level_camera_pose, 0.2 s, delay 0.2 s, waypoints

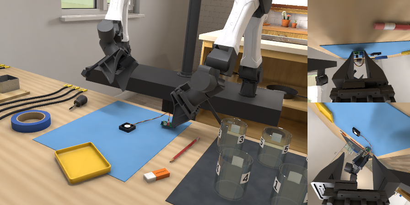R -107 304 917, 48 48 -73, 47 56 68, 75. L 101 383 803, -70 67 25, -35 -2 -94, 29. Camera 404, 3 37 93, 100 -7 0
R473576479548548427547556568075 L525596451430567525465498406029

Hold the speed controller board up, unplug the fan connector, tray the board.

R473576479548548427548555568075 L513589455422560518460475412019
